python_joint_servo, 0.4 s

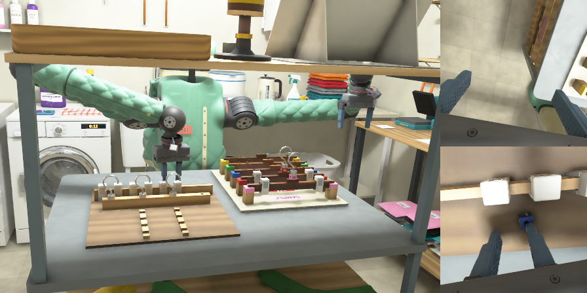R joints 125 46 -121 126 107 -73 63, 605 -162 41, 0 1 -100, 14 -99 -1, 34. L joints 145 88 -116 119 106 -114 34, 516 564 208, 0 0 -100, 0 -100 0, 110. Torso joints 483. Base. Camera 1830 -345 500, -93 26 -26, 26 97 5
right.servo_j([2.186, 0.800, -2.114, 2.198, 1.875, -1.267, 1.095])
right.gripper.move(0.034)
left.servo_j([2.530, 1.537, -2.024, 2.071, 1.851, -1.993, 0.586])
left.gripper.move(0.110)
torso.move(0.483)
base.move(0.000, 0.000, 0.000)

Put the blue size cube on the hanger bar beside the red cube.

right.servo_j([2.185, 0.814, -2.117, 2.190, 1.871, -1.277, 1.075])
left.servo_j([2.530, 1.538, -2.024, 2.070, 1.850, -1.993, 0.585])
